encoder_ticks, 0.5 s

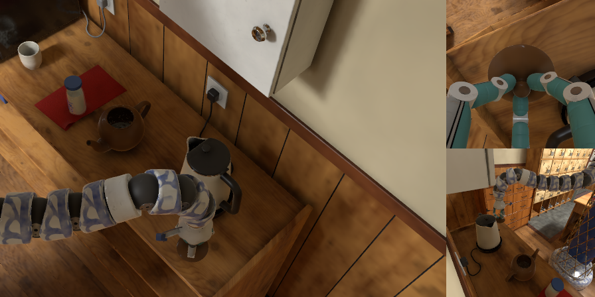R joints -6 19 25 10 -155 35 110, 773 -555 104, 0 -1 -100, 79 62 0, 15, tips 0 -15 147, 14 9 147, -13 8 146. Torso joints 706. Camera 329 -906 1459, 44 31 -84, 69 -71 10
1982,2266,2330,2160,283,2445,3300,15,0,-15,147,14,9,147,-13,8,146,706

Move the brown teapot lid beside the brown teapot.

1895,2242,2381,2212,425,2498,3456,1,0,-6,142,2,1,140,-3,2,141,706
